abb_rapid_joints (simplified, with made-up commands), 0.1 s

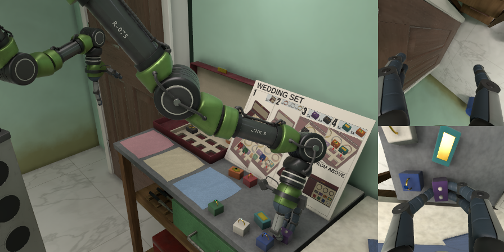R joints 59 27 42 -29 -97 -45, 275 -647 827, 0 0 -100, 98 -19 0, 23, tips 0 -21 145, 12 20 146, -12 19 147. L joints 0 14 85 0 -110 0, 597 220 955, 48 0 -88, -88 0 -48, 126, tips 0 75 145, 12 -74 147, -12 -74 147. Torso joints 784. Camera -424 -798 1514, 75 46 -47, 51 -86 -4
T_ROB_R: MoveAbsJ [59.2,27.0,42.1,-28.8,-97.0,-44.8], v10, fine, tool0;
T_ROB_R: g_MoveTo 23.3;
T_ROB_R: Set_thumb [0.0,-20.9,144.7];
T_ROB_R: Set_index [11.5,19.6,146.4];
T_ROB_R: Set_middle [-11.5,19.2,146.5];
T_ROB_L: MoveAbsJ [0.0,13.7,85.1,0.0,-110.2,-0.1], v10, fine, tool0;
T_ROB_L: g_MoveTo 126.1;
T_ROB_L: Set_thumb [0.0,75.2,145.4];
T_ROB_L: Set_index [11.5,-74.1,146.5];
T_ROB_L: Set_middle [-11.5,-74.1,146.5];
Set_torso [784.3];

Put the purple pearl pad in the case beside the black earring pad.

T_ROB_R: MoveAbsJ [59.2,26.0,45.1,-29.0,-98.7,-45.8], v150, fine, tool0;
T_ROB_R: g_MoveTo 8.6;
T_ROB_R: Set_thumb [0.0,-12.1,142.2];
T_ROB_R: Set_index [11.5,12.4,144.3];
T_ROB_R: Set_middle [-11.5,10.5,143.5];
